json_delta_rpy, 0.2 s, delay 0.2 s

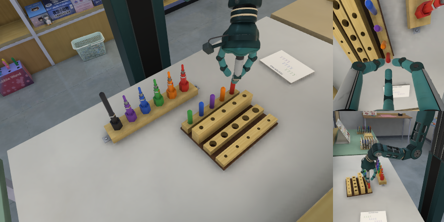R 447 -5 107, -1 0 -100, -70 72 0, 22, tips 0 -19 152, 16 10 152, -17 10 153. Camera 746 -411 546, -56 31 -77, 59 80 -11

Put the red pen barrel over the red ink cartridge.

{"arm": {"position": {"x": -0.2, "y": -2.0, "z": -11.2}}}
